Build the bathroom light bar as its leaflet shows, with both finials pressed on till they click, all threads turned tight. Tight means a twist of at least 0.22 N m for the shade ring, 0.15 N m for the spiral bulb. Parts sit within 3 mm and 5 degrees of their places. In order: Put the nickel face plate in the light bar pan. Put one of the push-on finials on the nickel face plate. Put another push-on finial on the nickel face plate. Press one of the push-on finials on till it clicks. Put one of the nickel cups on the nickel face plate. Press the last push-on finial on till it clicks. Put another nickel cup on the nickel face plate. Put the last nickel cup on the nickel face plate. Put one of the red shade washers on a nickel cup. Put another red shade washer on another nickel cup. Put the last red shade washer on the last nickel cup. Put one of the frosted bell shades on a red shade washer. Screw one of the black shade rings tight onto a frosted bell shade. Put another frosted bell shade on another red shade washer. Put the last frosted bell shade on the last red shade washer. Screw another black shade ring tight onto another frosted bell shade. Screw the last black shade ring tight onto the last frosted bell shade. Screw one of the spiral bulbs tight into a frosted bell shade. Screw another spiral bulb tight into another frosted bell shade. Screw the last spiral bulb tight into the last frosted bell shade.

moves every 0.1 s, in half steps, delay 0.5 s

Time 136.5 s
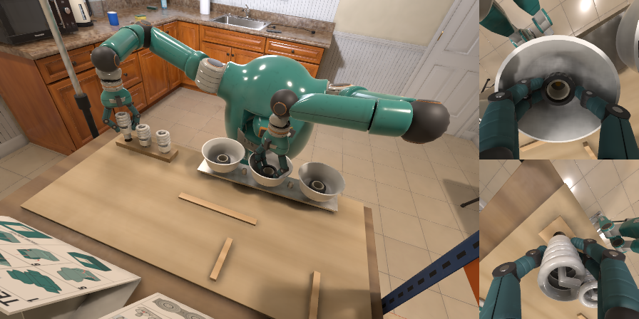C541 R404622426500600500582500557033t500475645i512525646m488525646e410563500 L534624385499600500560501420045t500531645i512469646m488469646e603556358

L498502501500620500500
L498502501500618500500
L498502501502616499500e497518495
L499502503502618499500
L499502503502618499500t500487497i500509498
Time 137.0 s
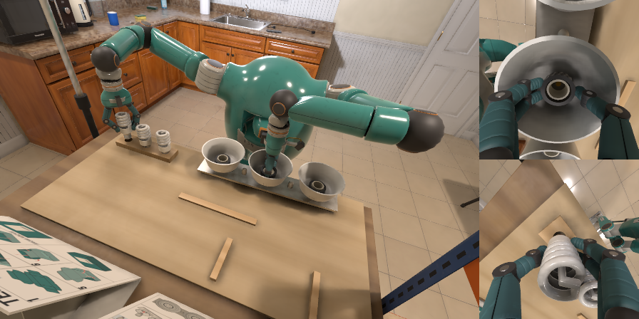C541 R404622426500600500582500557033t500475645i512525646m488525646e410563500 L533624385500600501456501410046t500532645i512469647m488469646e602562356

L501502502503616498500m500510498
L501500502503616498500e500516496
L501500502503616501500
L501502502503618501500
L500500500502618499500
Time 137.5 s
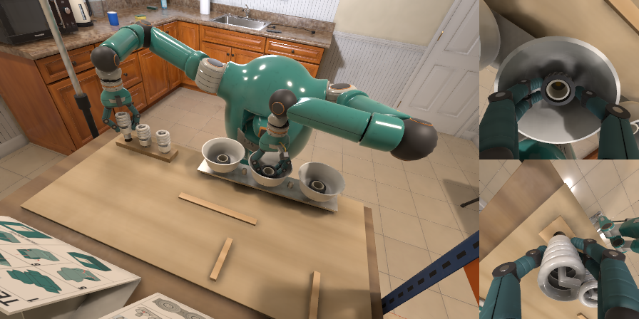C541 R404622426500600500582500557033t500475645i512525646m488525646e410562500 L533624385500600500400500499046t500531645i512469647m488468646e601567355

L500500500502618499500e496514498
L500500500502618499500
L500500500502616499500
L500500500502616499500
L500500500503616501500e497516499
